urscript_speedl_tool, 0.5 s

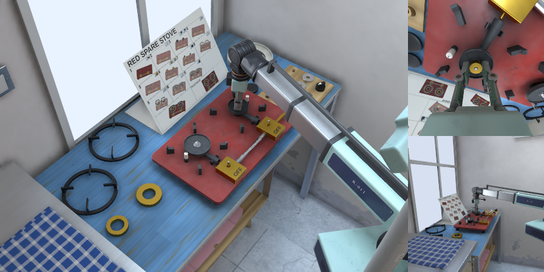R 123 1146 1160, 0 100 0, -16 0 -99, 25. Base. Camera 1241, 0 75 66, 100 0 0

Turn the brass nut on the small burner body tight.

speedl(in_tool([0.000, 0.002, 0.000, 0.00, 0.00, 0.01]), a=5)
rq_move(158)
set_base([0.000, 0.000, 0.000])
